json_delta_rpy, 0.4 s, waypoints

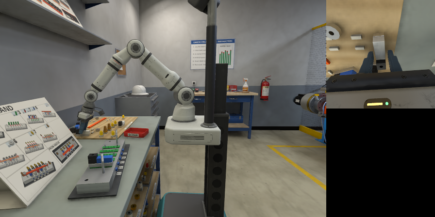R 669 154 42, 32 2 -95, -8 100 0, 32. Base. Camera 89 1102 347, 9 -98 -18, -100 -9 -2

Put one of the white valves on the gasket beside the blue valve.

{"arm": {"position": {"x": -0.2, "y": -0.6, "z": -3.4}, "rotation": {"roll": 0.4, "pitch": -0.3, "yaw": 0.0}, "grip": 0.09}, "base": {"forward": -0.1, "left": 0.0, "turn_left": 0.0}}
